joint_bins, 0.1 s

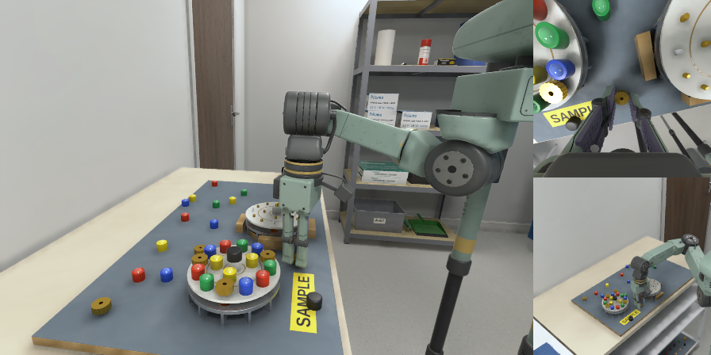R joints 44 100 -77 132 -74 93 -75, 543 139 41, 0 0 -100, -27 -96 0, 22. Torso joints 618. Base. Camera 542 596 315, 13 -95 -28, -99 -14 2

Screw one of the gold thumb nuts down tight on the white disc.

129 128 130 127 130 130 123 0 128 128 128 128
